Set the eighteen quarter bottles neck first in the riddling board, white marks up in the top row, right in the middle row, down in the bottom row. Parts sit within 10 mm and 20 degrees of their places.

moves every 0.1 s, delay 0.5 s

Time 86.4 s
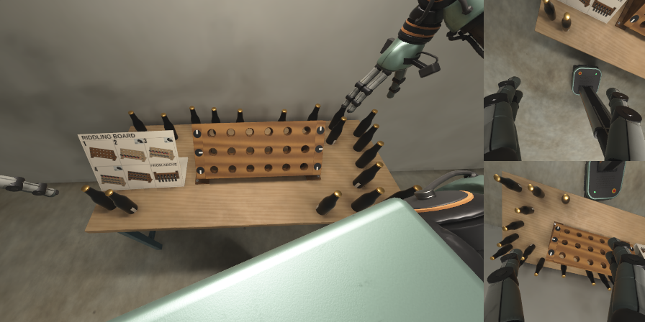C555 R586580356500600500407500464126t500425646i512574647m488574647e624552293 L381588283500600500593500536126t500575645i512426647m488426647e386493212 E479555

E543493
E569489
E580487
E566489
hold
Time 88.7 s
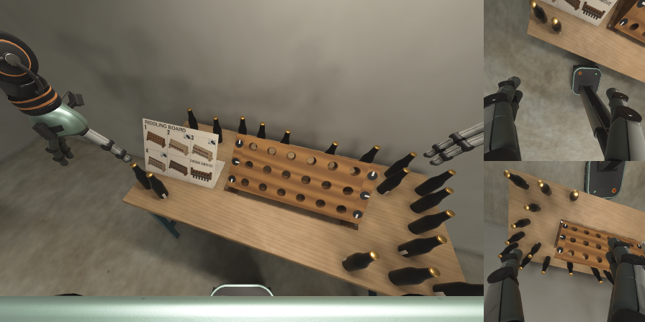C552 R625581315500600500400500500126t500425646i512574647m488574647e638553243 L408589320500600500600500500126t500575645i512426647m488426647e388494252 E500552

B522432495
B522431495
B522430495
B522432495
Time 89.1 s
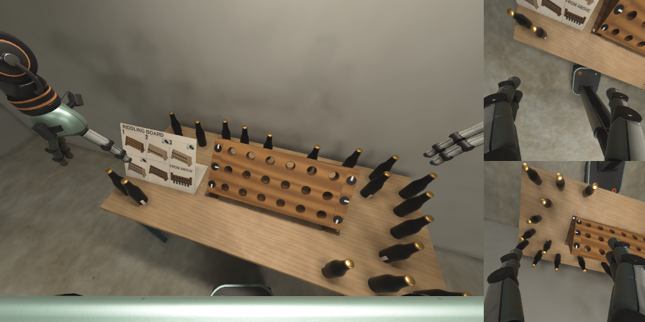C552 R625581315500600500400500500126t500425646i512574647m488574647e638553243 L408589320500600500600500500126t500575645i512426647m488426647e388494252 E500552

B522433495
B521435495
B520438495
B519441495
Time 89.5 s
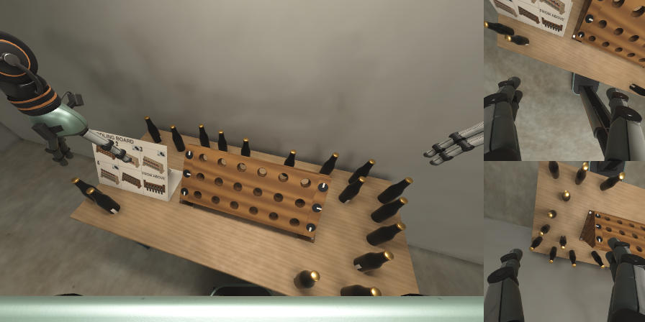C552 R625581315500600500400500500126t500425646i512574647m488574647e637553242 L407589320500600500600500500126t500575645i512426647m488426647e386494251 E500552

B517445496
B515451496
B514458497
B512464497
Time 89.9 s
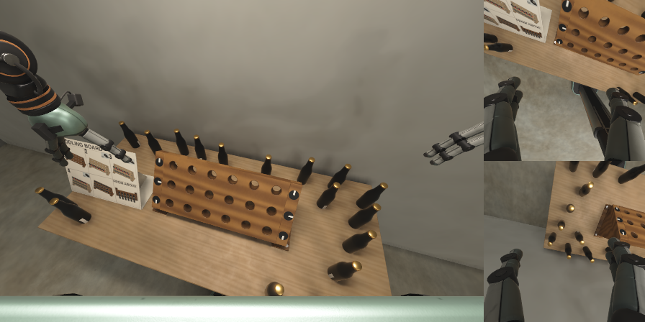C552 R625581315500600500400500500126t500425646i512574647m488574647e637553243 L407589320500600500600500500126t500575645i512426647m488426647e386494251 E500552

L495500498 B509471498
B507478498
B505486499
B502493499
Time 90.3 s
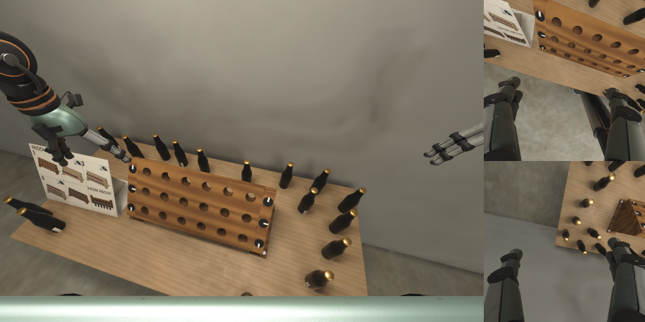C552 R624581315499600500400499500126t500425646i512574647m488574647e636552242 L407588320500600500600500500126t500575645i512426647m488426647e385494251 E500552

hold
hold
hold
hold
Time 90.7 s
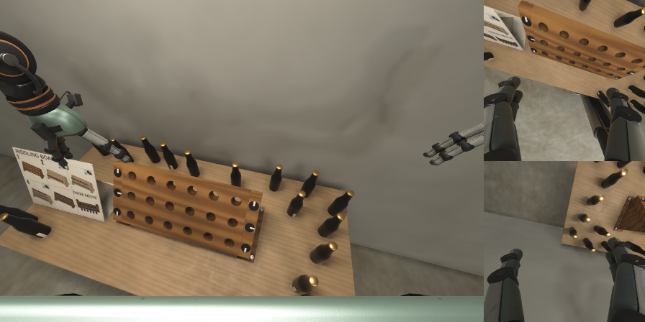C552 R624581315500600500400500500126t500425646i512574647m488574647e636552242 L407588320500600500600500500126t500575645i512426647m488426647e385495251 E500552

hold
hold
hold
hold
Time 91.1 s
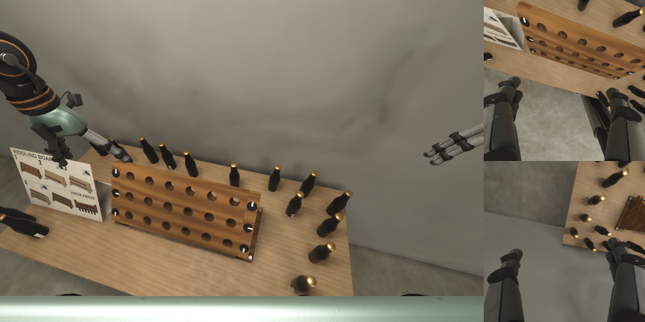C552 R625581315500600500400500500126t500425646i512574647m488574647e638553243 L407589320500600500600500500126t500575645i512426647m488426647e387494252 E500552

hold
R496504501501495501500t500506500i500494500m500494500e500490496 L503500502501491495500t500493500i500507500m500507500
R494511507502489502500t500512500i500488500m500488500e500485494 L509501507502482489500t500488500i500512500m500512500
R492517511504485503500t500511500i500489500m500489500e500507502 L514501512501474484500t500489500i500512500m500512500
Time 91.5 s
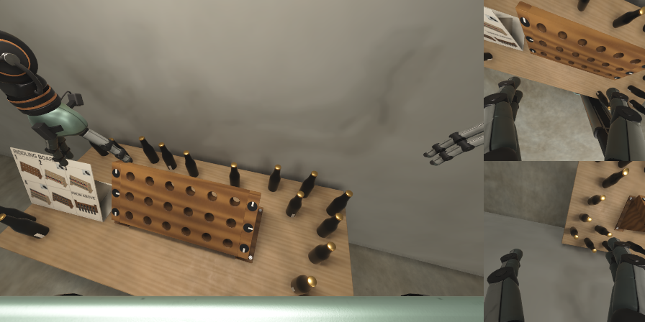C552 R625581315500600500400500500126t500425646i512574647m488574647e637553243 L407588320500600500600500500126t500575645i512426647m488426647e386494252 E500552

R490520515505481504500t500510499i500490499m500490499e499533509 L517500515500468480500t500491500i500511500m500511500
R488524517507478505500t500507500i500489500m500489500e498534513 L519499518498462476500t500493500i500511500m500511500
R488524518507477504500t500506500i500489500m500489500e497528508 L519497519496461474500t500494500i500511500m500511500
R487524517508477503500t500505500i500488500m500488500e498525507 L518497517493461473500t500494500i500511500m500511500
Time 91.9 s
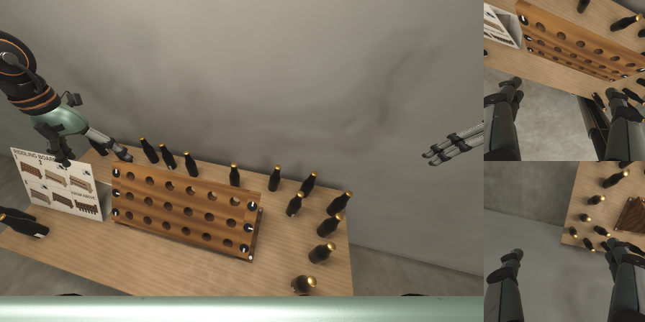C552 R624584317498600501400498492120t500431646i512567647m488567647e637550242 L410589322507600502599493513119t500569646i512433647m488433647e385496252 E500552

R486524517509476503500t500506500i500496500m500496500 L518496516490461471500t500494500i500504500m500504500
R487524517510476503500t500507500i500496500m500496500 L517497515487463470500t500493500i500504500m500504500
R487523517511477502500t500508500i500497500m500497500 L515496514485465470500t500492500i500504500m500504500
R488523516511477502500t500501500i500496500m500496500 L514496513483467470500t500499500
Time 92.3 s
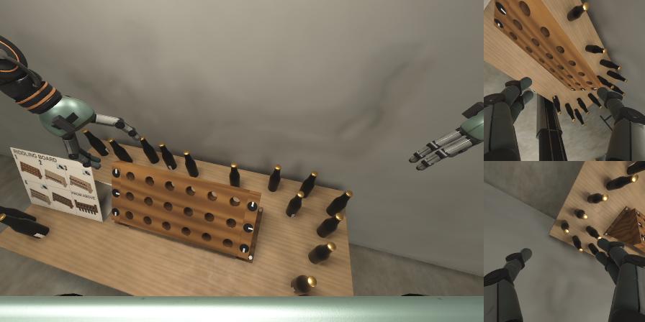C552 R619593324491599508408494462095t500442646i512554647m488554647e636561245 L418588330536593510572465560095t500558646i512446647m488446647e378503252 E500552

R487523516512477502500t500511500i500487499m500487499 L514495513481468468500t500489499i500513499m500513499
R488522516513478501500t500503500i500499500m500499500 L511495512479470468500t500498500i500501500m500501500
R488522515513478501500i500498500m500498500 L509495510478472468500i500501500m500501500
R488522515514479501500i500505500m500505500 L508495508477473467500t500502500i500495500m500495500
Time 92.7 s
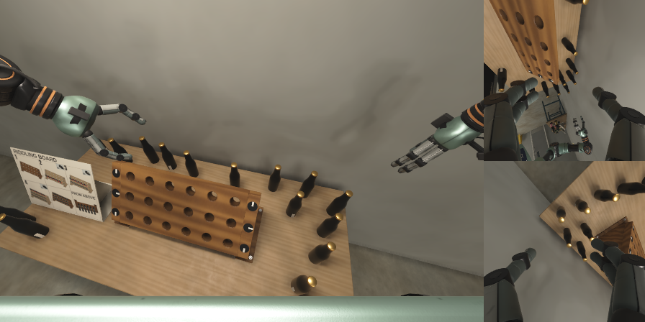C552 R614604333482597517426498432081t500449646i512547647m488547647e635571248 L426587337564574523512461591081t500551646i512453647m488453647e370514252 E500552

R488521514515481501500 L507495507476475466500
R487520514515482501500 L505495506474477466500
R487521514516484502500 L504496505474479466500
R487523515518485503500 L504496505474480465500
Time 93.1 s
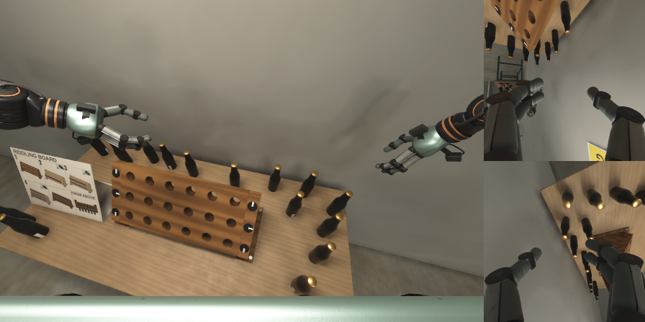C552 R608614340473593526453511412070t500455646i512542647m488542647e632579248 L432584343579549537458499591071t500546646i512458647m488458647e365525251 E500552

R487523515520488504500 L502497504476482467500
R486525516523493507500 L500499502482485473500e494538487
R486527517526498511500 L499501500488488479500e495545484
R488526516526506513500 L499502500493489484500e498534488
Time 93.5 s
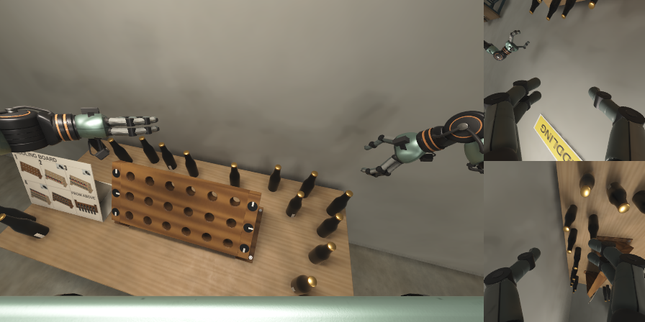C552 R603623348462585537477530407074t500454646i512544646m488544646e630587247 L435582348582524552444554563074t500547646i512456646m488456646e361538248 E500552

R493526514525517516500 L501503499495490488500
R499526512522526519500 L504505499495490490500
R506524508519535520500 L504504500495490490500
R512520504515540519500 L503504500494489489500
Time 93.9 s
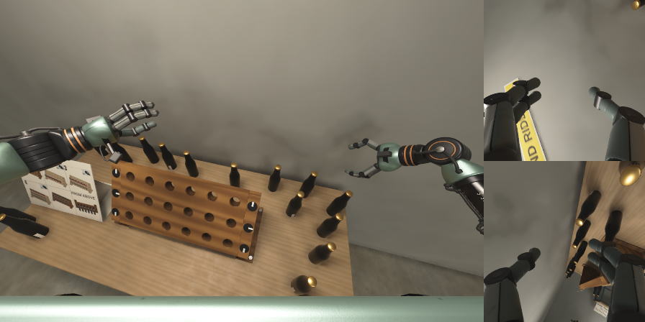C552 R596633355449565556483556419074t500454646i512545646m488545646e626595243 L435582350575508565463587532074t500547646i512456646m488456646e358553243 E500552

R518515500513542517500 L502505501493489488500
R521509497512542515500 L502506503493488488500
R524508492510543517500 L504507504491488487500
R526508489508544520500 L507507504489488486500
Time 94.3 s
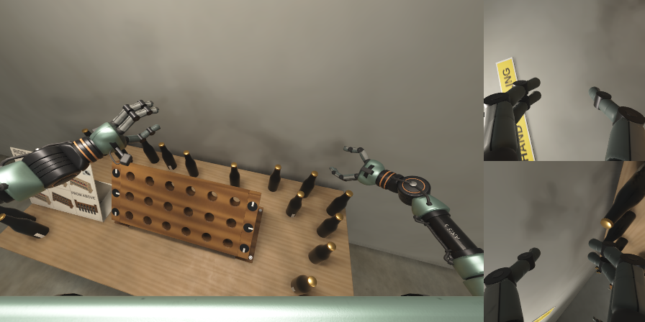C552 R596644362463530588445569453074t500454646i512545646m488545646e615609233 L436584351565502576475595519074t500547646i512456646m488456646e359568238 E500552

R525508490504542525500 L509507504487491484500
R522511491500539530500 L512508504485493480500
R515512494495532531500 L515508503480497471500
R510512495491525529500 L519508503476501462500
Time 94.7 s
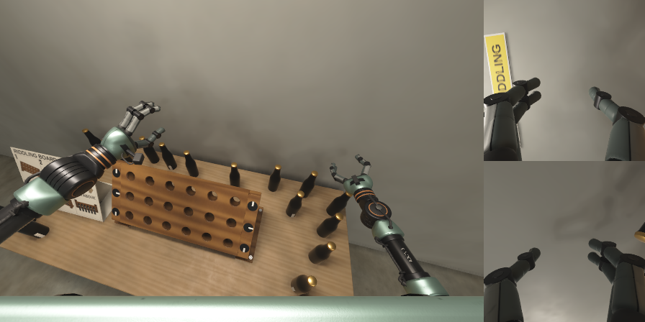C552 R606649361518512598417555509074t500454646i512545646m488545646e596624227 L437587353551500586491599505074t500547646i512456646m488456646e368592234 E500552

R505511496488517524500 L520508503473504457500
R502509496486511519500 L519507502473505457500
R500507496485507517500 L518507501472506458500
R499506495485504516500 L518506500473507460500
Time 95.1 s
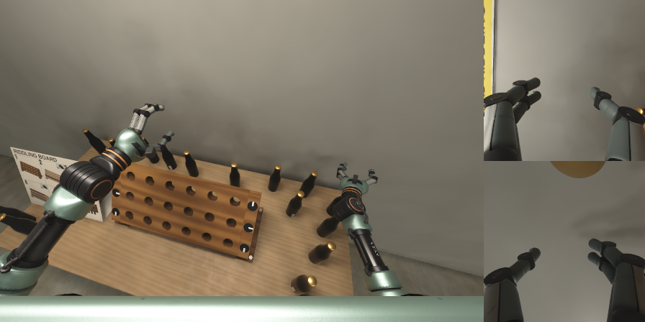C552 R617655357560528575420523555074t500454646i512545646m488545646e582630234 L442590355543506590523596483074t500547646i512456646m488456646e384613235 E500552

R497505493484502515500 L518505500473507461500
R497503492484500514500 L518505500471507461500
R496502492484499514500 L518505500471508462500
R495501491484498514500 L517504499471509463500
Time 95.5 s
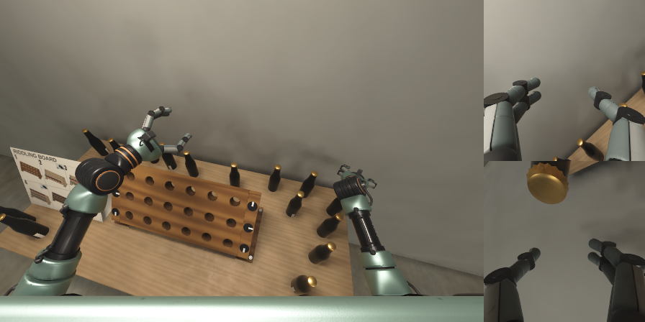C552 R617661354557563553427511567074t500454646i512545646m488545646e585629243 L451595356557510582572543445074t500547646i512456646m488456646e394621239 E500552

R494501490484497514500 L517504499469510463500
R494501488484496514500 L516504499468510465500
R493499487485495515500 L516504498468511466500
R493498486486495515500 L516504497469512467500
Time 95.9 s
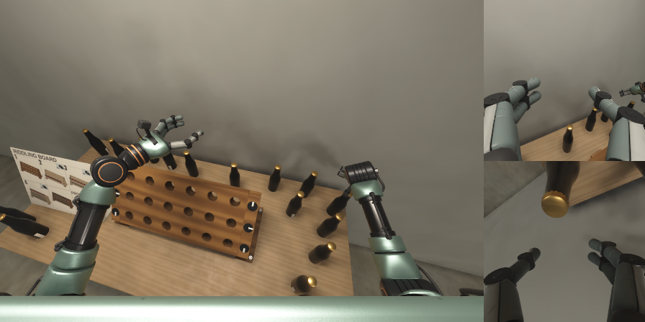C552 R616663351544581537425511565074t500454646i512545646m488545646e591625250 L458597357568507573572482433074t500547646i512456646m488456646e402625243 E500552

R493497487487495515500 L514503497471512470500
R494496488488495514500 L512502497474512474500
R495495490491496511500 L509501497479510479500
R495496492494497508500 L506500497485508484500
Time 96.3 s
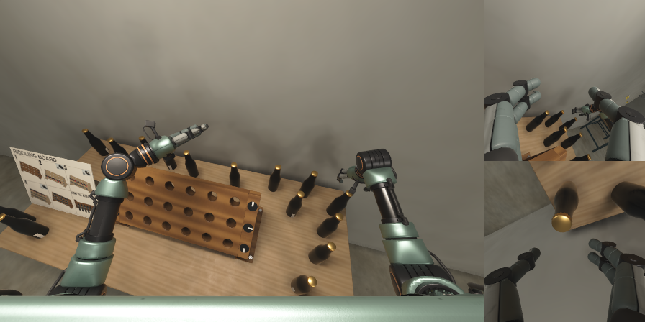C552 R612664346524595519419509558074t500454646i512545646m488545646e597621256 L466599356580498560536422449074t500547646i512456646m488456646e410628247 E500552

R497496495497498505500 L503499497492504492500
L500499498
L499499498500500500500
hold
